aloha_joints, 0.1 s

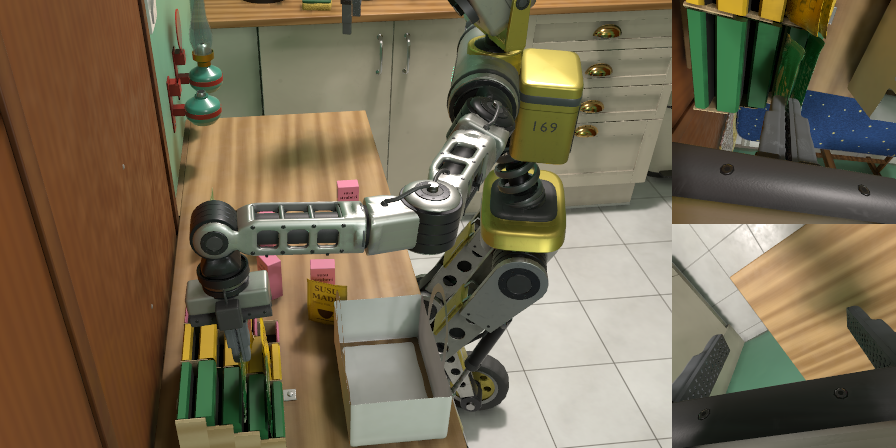R joints 146 66 -127 104 114 -101 33, 380 -349 308, 0 0 -100, 0 100 0, 110. L joints 113 82 -109 63 -93 99 -92, 350 640 183, -11 5 -99, -95 -31 9, 2. Torso joints 397. Base. Camera 61 1336 949, 17 -79 -59, -98 -21 0
[1.969, 1.430, -1.909, 1.097, -1.631, 1.729, -1.608, 0.02, 2.549, 1.156, -2.211, 1.820, 1.982, -1.758, 0.581, 1.00, 0.397, 0.000, 0.000, 0.000]

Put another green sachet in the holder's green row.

[1.917, 1.434, -1.926, 1.125, -1.627, 1.663, -1.575, 0.03, 2.549, 1.156, -2.211, 1.821, 1.981, -1.758, 0.582, 1.00, 0.397, 0.000, 0.000, 0.000]
